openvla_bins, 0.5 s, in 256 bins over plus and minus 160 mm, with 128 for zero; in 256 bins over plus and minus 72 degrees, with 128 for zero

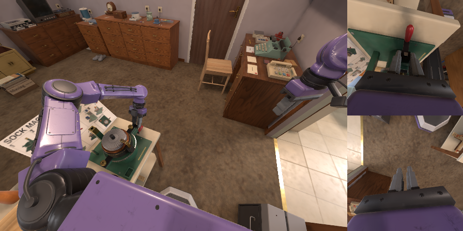R 397 -19 429, 0 61 79, -99 12 -10, 14. L -236 60 738, -20 90 37, 93 30 -23, 24. Base. Head 18 52. Camera 1476, 0 -61 -79

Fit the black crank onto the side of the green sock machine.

128 128 128 128 128 128 38 130 126 131 128 128 128 107 128 128 128 128 128
